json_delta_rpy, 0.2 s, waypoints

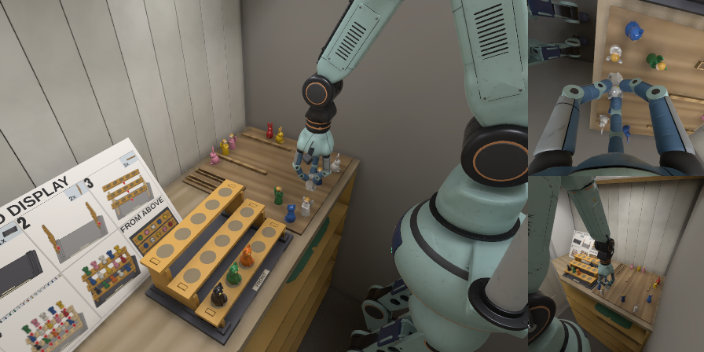R 343 2 125, 1 0 -100, 94 -33 1, 15, tips 0 -15 146, 13 7 146, -15 9 147. Base. Camera 118 630 643, 40 -67 -62, -86 -51 0

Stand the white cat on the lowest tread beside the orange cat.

{"arm": {"position": {"x": 2.4, "y": 26.0, "z": 35.2}, "rotation": {"roll": -0.1, "pitch": 0.5, "yaw": 8.0}, "grip": 0.00, "thumb": {"thumb_x": 0.0, "thumb_y": 10.5, "thumb_z": -5.0}, "index": {"index_x": -11.5, "index_y": -6.4, "index_z": -6.5}, "middle": {"middle_x": 13.5, "middle_y": -8.9, "middle_z": -7.9}}, "base": {"forward": -0.1, "left": 0.0, "turn_left": 0.0}}
